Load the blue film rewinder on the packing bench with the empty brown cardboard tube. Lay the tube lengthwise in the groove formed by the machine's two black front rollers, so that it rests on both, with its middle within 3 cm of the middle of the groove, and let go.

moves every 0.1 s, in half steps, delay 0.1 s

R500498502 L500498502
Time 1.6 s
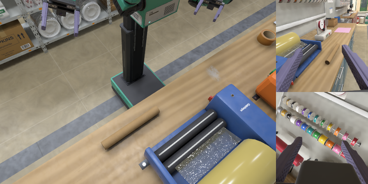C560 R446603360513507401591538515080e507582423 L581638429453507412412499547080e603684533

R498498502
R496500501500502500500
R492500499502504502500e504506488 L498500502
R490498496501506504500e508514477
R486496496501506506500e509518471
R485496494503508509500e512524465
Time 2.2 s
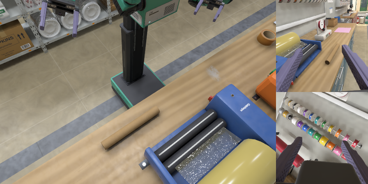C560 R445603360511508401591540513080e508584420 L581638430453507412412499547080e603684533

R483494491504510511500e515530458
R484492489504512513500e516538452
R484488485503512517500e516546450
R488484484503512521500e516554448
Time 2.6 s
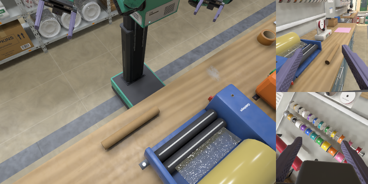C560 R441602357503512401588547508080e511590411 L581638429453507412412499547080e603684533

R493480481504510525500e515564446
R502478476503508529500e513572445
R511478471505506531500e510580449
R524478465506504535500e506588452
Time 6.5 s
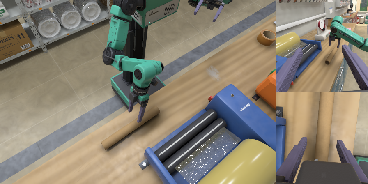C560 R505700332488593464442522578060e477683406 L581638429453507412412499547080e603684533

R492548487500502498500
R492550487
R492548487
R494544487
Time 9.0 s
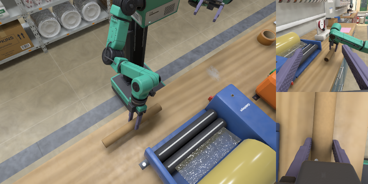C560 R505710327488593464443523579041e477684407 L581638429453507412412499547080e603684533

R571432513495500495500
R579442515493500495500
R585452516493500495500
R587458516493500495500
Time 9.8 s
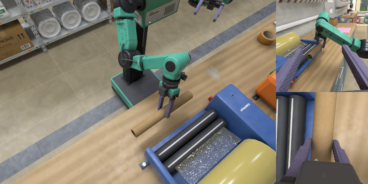C560 R539689332494590456444534576041e499678400 L581638429453507412412499547080e603684533

R551494510496500497500
R533498507
R515498505
hold
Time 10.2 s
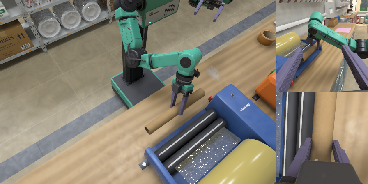C560 R551687335495589454445536575041e506676400 L582638429453507412412499547080e603684533

hold
R498498502500500498500
R498498502
hold
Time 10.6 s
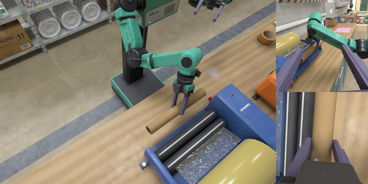C560 R552687335496589454445536575041e507676400 L581638429453507412412499547080e603684533

hold
hold
hold
R496500501
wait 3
R506496491498500500500
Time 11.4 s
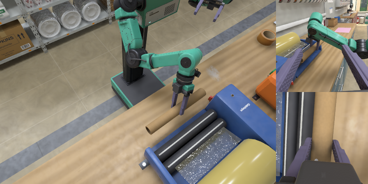C560 R551688335496589454445536575041e506676400 L582638429453507412412499547080e603684533

R515494480
R526494466496500497500
R534494451493498493500
R544494440489498492500
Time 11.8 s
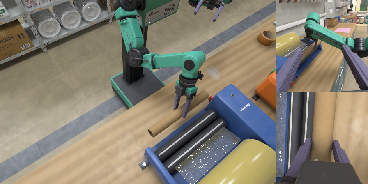C560 R555687330496588453446537575041e509673398 L581638429453507412412499547080e603684533

R547496435487500492500
R547504437487500490500
R544516442487498490500
R536530453
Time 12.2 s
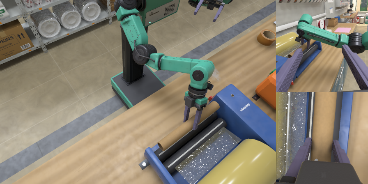C560 R564688316501585448448545573041e516665396 L582638429453507412412499547080e603684533

R526540464494498497500
R518538477
R510532485
R506522491498500498500
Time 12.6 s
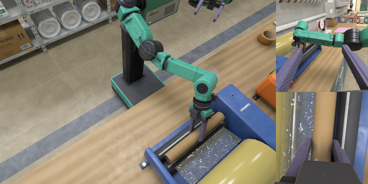C560 R571696307503583444448549570041e523658397 L582638429453507412412499547080e603684533

R505514495
hold
hold
hold
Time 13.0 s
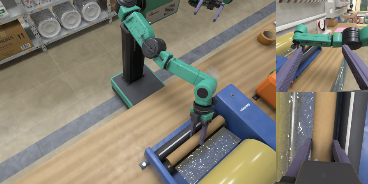C560 R572699306504583444449550570041e525657398 L582638430453507412412499547080e603684533

R498500502500500500510
R498500502500500500505
hold
hold
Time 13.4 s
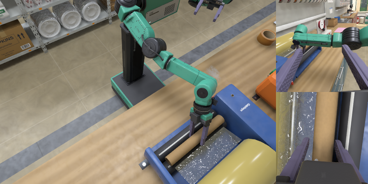C560 R572700306504583444449550570047e525656398 L582638430453507412412499547080e603684533

R495496505
R490486515
R482478523
R475486530
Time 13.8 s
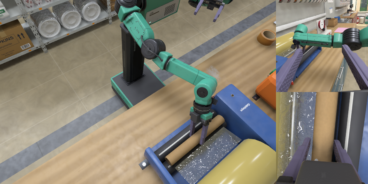C560 R572698307504583444449550570046e523659397 L582638429453507412412499547080e603684533

R473498532e462540500
R481494527
R492478523502500500534
R495458532
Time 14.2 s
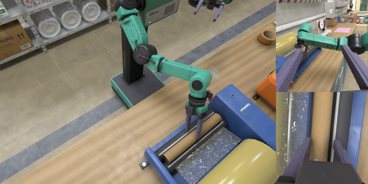C560 R568696313504582443449550570046e515667397 L581638429453507412412499547080e603684534

R493442545
R487432559
R479430568
R473440569
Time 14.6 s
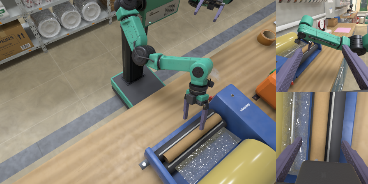C560 R566683324505583444449550570080e513670398 L582638429453507412412499547080e603684533

R474454563
R478470547e492506501
R483482532
R489490516
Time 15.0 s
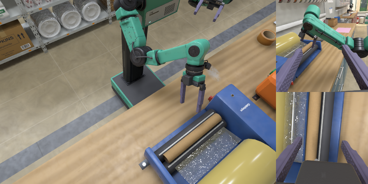C560 R562675335505582444449551570080e512673399 L582638430453507412412499547080e603684533

hold
hold
hold
hold
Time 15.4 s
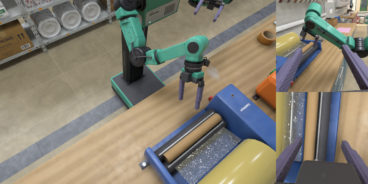C560 R560674337504583444449550570080e511673399 L582638429453507412412499547080e603684533

hold
hold
hold
hold
